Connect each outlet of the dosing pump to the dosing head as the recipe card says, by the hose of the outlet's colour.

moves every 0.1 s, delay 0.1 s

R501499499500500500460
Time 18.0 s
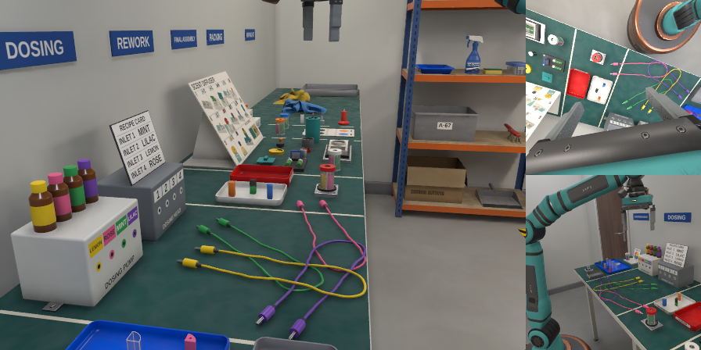C519 R533510512500600500537500407110

R497505493500502501460
R490514485499504504460
R481526473498507507460
R473536463497510509466
R468542456497513511500
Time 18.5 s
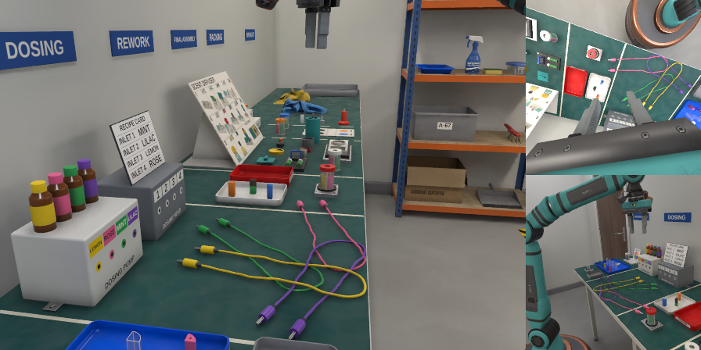C519 R529516507496600499533500405037

R466546453497514512500
R465547452497515514500
R465547452497515514500
R465547452498515514500
R465547452498516514500
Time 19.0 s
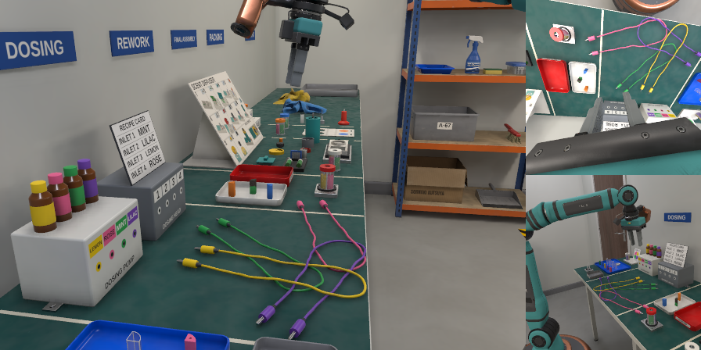C519 R515534490480598498514500401034

R465547452499516515500
R465547452500516515500
R465546452501515515500
R465546452501514514500
R465546453501513513500
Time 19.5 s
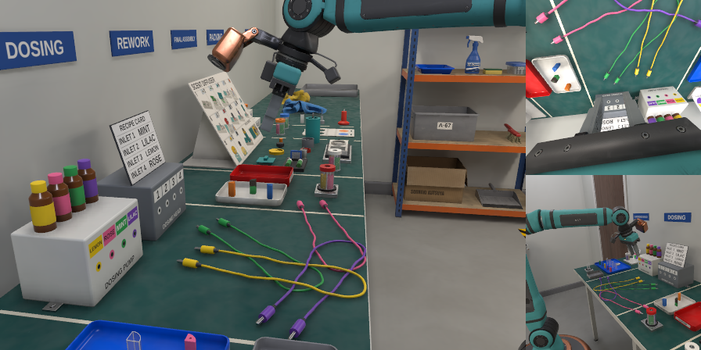C519 R501553471462593503493501400034

R465546453501513512500
R466546453502512512500
R466546453502511511500
R466546454502510510500
R465547454502509509500
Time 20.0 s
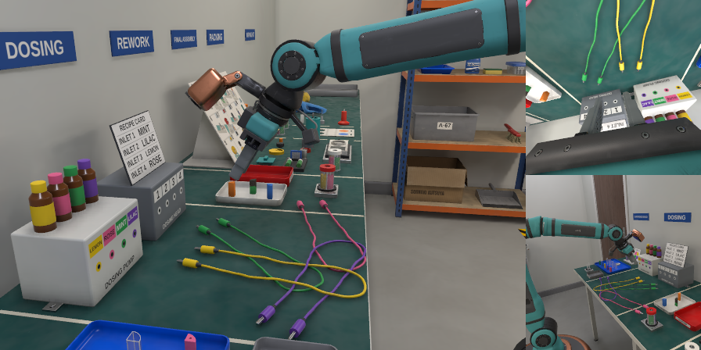C519 R486573452449585514474500403034

R465549456502508508500
R466551458502506507500
R470550465501504505500
R476545475501503503500
R484533485
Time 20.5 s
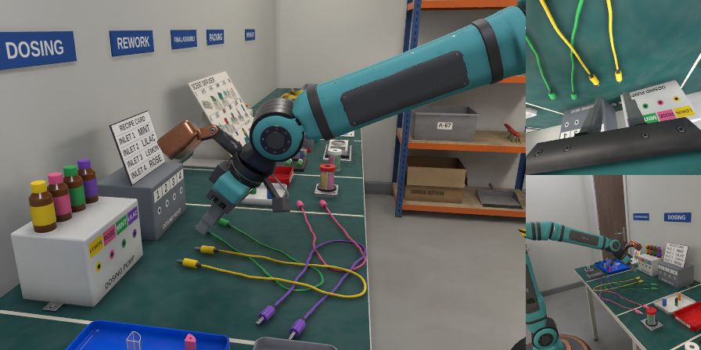C519 R474591437444580520466500406034

R492519492
hold
R500501499
hold
hold
hold
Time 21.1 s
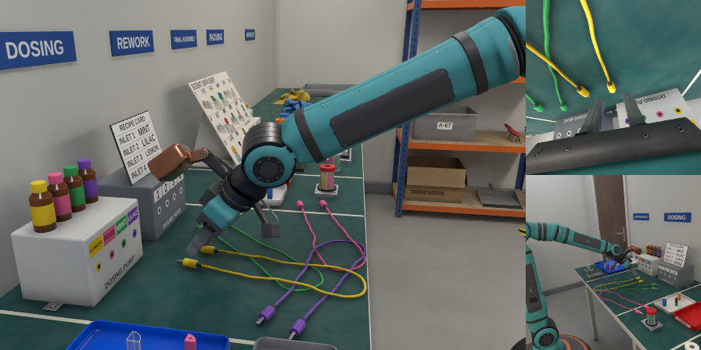C519 R470598435444580521465500406034

hold
R502498500
R502497500
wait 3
R501500500
R499505501
R496511502
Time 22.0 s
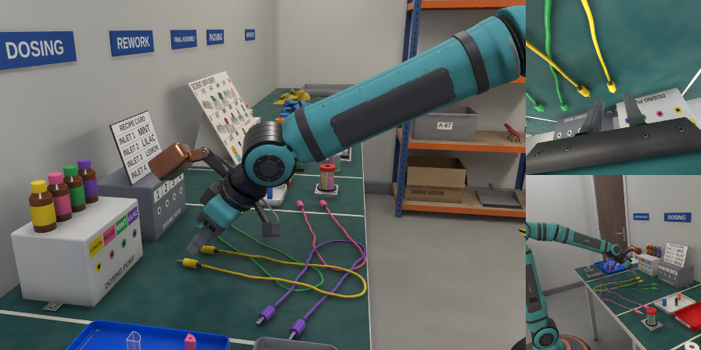C519 R471598435444580521465500406034

R493517504
R492521504499501501500
R494520504
R496517502
R498509501500500500500
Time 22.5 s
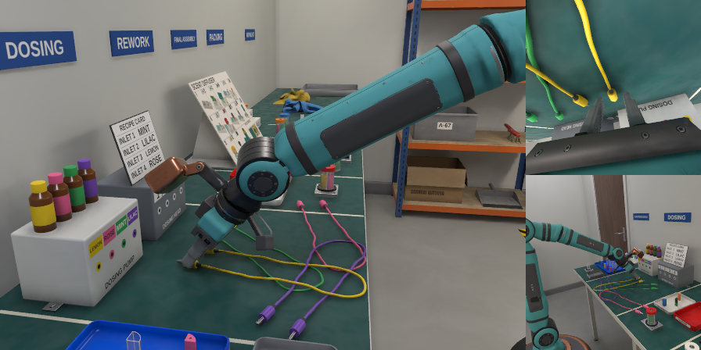C519 R468606436444580521464499407034

R500504500
hold
hold
hold
R501499500500500500466
hold
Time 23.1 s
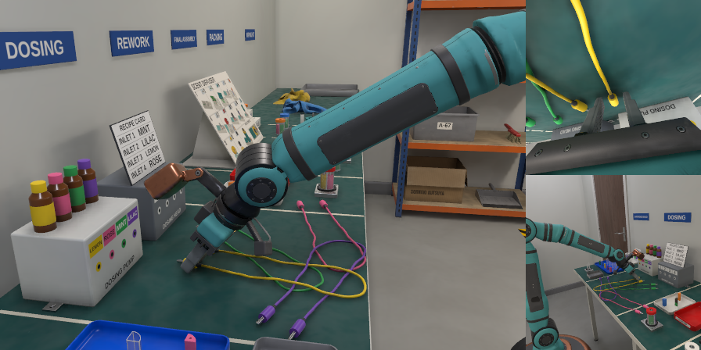C519 R467607436444580521464500407034

hold
hold
R501496499
R500485499
R499471497
R496455492500499501500
